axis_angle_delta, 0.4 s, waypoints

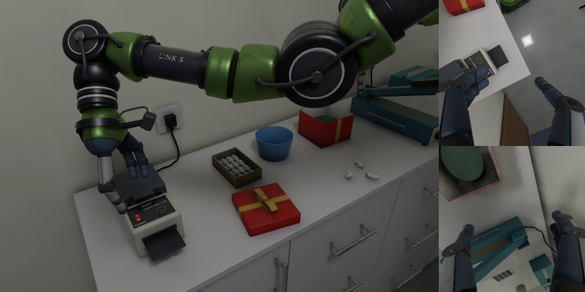R 693 -165 1035, 18 -8 -98, 94 -29 19, 126, tips 0 -75 146, 12 74 147, -12 74 147. L 426 703 1105, -11 -11 -99, -84 55 3, 78, tips 0 48 146, 12 -47 147, -12 -47 147. Camera -40 760 1444, 76 -39 -52, -49 -87 -7

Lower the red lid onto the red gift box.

right position: -0.7 -3.1 0.6; rotation: -0.03 -0.50 -0.87 15.9
left position: 0.9 -11.1 -3.0; rotation: -0.09 -0.04 -1.00 23.9; gripper: 5.4; thumb: 0.0 -1.1 -0.1; index: 0.0 0.9 -0.1; middle: 0.0 0.9 -0.1
